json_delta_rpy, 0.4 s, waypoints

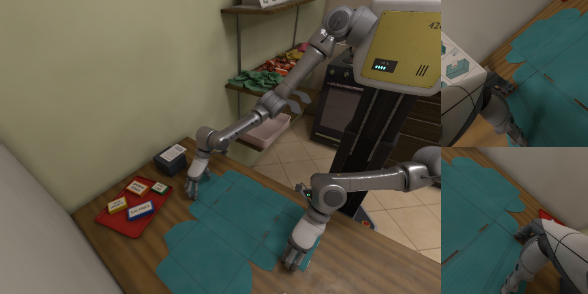R 685 -473 880, -8 -1 -100, 99 9 -8, 104, tips 9 -10 133, 25 113 135, 7 113 134, -11 113 131. L 676 -38 879, -8 0 -100, -100 5 8, 104, tips 9 10 133, 25 -112 135, 7 -113 134, -11 -113 131. Base. Camera 1059 24 1599, -56 -54 -63, -65 75 -7

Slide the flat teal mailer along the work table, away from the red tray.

{"right": {"position": {"x": -11.3, "y": 0.8, "z": -6.0}, "rotation": {"roll": 0.2, "pitch": 1.5, "yaw": 0.1}, "thumb": {"thumb_x": 0.0, "thumb_y": 0.1, "thumb_z": 0.0}, "index": {"index_x": 0.2, "index_y": -0.7, "index_z": 0.2}, "middle": {"middle_x": 0.0, "middle_y": -0.3, "middle_z": 0.9}, "ring": {"ring_x": 0.0, "ring_y": -0.1, "ring_z": 0.0}}, "left": {"position": {"x": -11.3, "y": 0.8, "z": -8.0}, "rotation": {"roll": 0.2, "pitch": 1.7, "yaw": 0.1}, "thumb": {"thumb_x": 0.0, "thumb_y": -0.1, "thumb_z": 0.0}, "middle": {"middle_x": -0.2, "middle_y": 0.8, "middle_z": 1.3}}, "base": {"forward": 0.1, "left": -0.2, "turn_left": 0.0}}
